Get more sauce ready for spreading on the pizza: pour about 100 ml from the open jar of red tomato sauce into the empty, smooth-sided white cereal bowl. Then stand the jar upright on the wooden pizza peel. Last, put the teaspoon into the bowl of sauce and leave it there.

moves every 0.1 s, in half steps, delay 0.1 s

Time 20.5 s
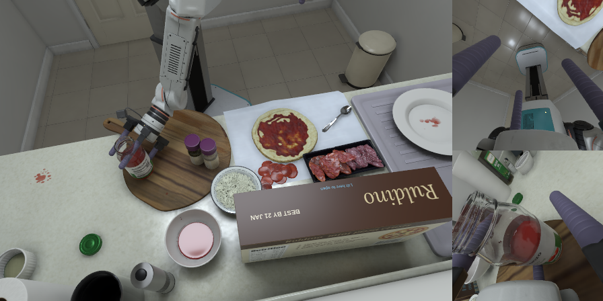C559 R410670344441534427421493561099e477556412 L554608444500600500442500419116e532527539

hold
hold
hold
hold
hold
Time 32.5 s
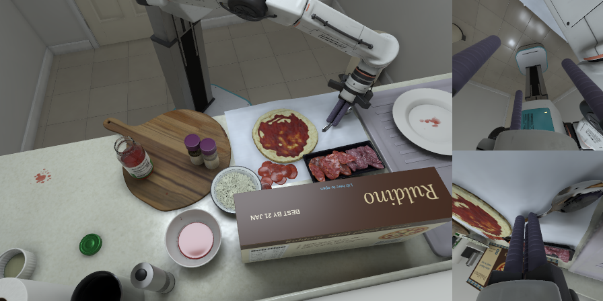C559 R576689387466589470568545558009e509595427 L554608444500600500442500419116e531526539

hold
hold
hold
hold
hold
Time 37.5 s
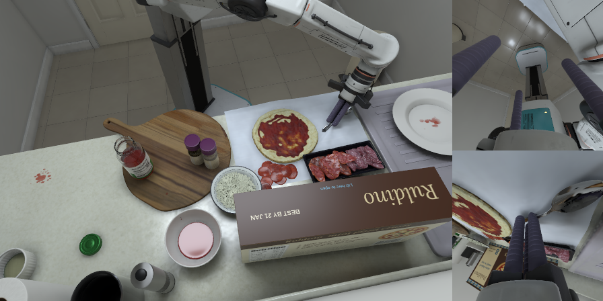C559 R576689387466589470568545558009e509595427 L554608444500600500442500419116e531526539

hold
hold
hold
R494498501
R492476502
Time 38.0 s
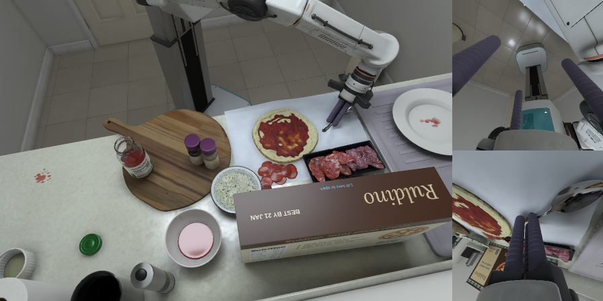C559 R576689387466589470568545558009e508595427 L554608444500600500442500419116e531526539

R483450500
R463436494500498500500
R445438489499496502500
R433438481498496503500
R419438467497494505500
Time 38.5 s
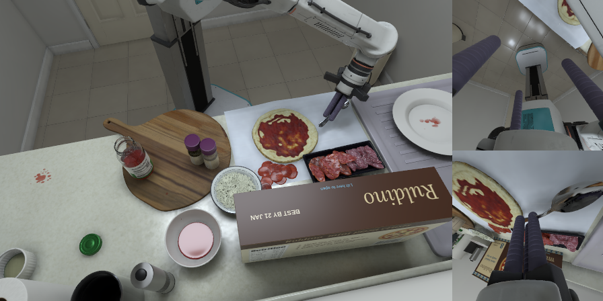C559 R568676385467589468566546559009e499576420 L554608444500600500442500419116e531526539

R409436453495490504500
R403440444492488504500
R402444439491488506500
R403448437491486506500
R405452434490486508500
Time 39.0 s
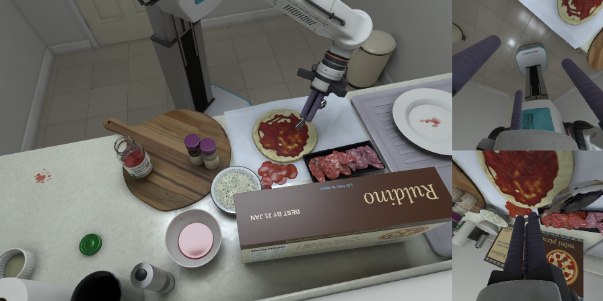C559 R543661370468585459558552563009e476556411 L553608444500600500442500419116e531526539

R405458429490486508500
R408460426491486506500
R407462423489486505500
R408466421488486507500
R409470420488484507500
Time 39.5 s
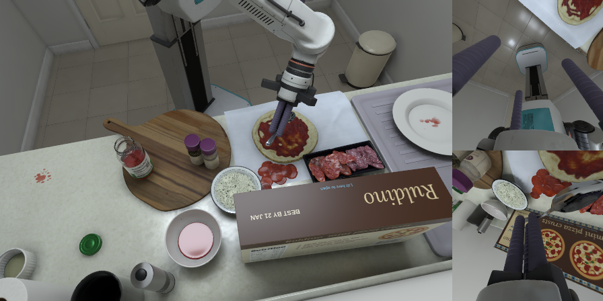C559 R517650349470580448547560565009e453547407 L554608444500600500442500419116e532527539

R413472418491484506500
R414476416491484506500e436494491
R415480414488484507500
R418484411487484505500
R420488408487482505500
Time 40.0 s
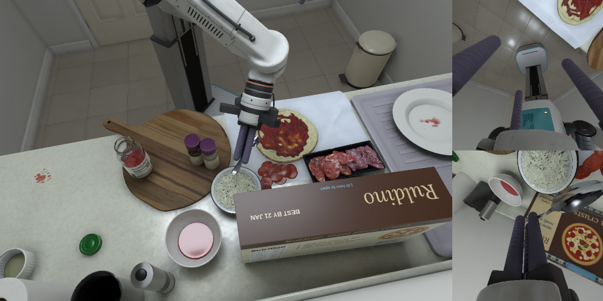C559 R493645325475573437533568566009e433546404 L553608444500600500442500419116e532527539

R423494407486480507500
R426502406486480507500
R431510403486478507500
R436520402483476508500
R444534404483476508500
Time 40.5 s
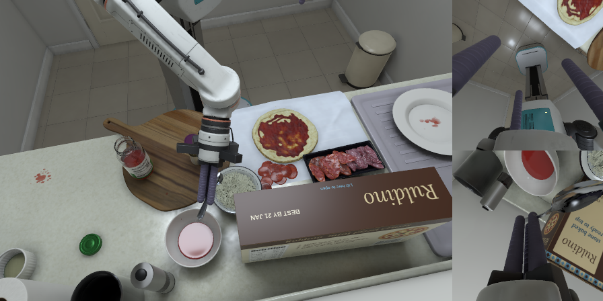C559 R472647296485562423514578561009e418553399 L553608444500600500442500419116e532527539

R455542417487480505500
R468542440491488503500
R483532464494494501500
R495514487
hold
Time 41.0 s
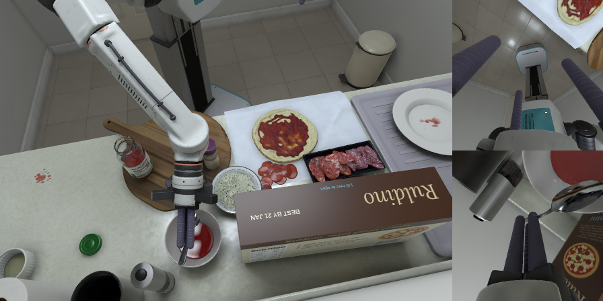C559 R464657281492557418505582556009e415564393 L553608444500600500442500419116e532527539

hold
hold
hold
hold
R502496501
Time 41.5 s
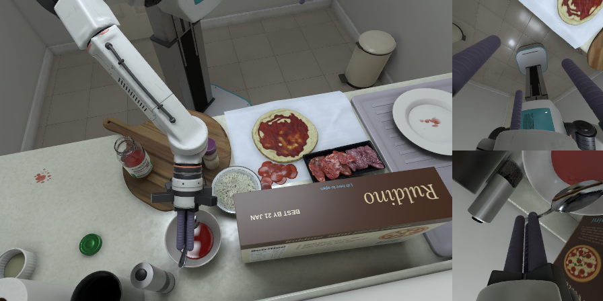C559 R464657281492556418505583556009e415564393 L553608444500600500442500419116e532527539

hold
R502494504
hold
R499496504
hold
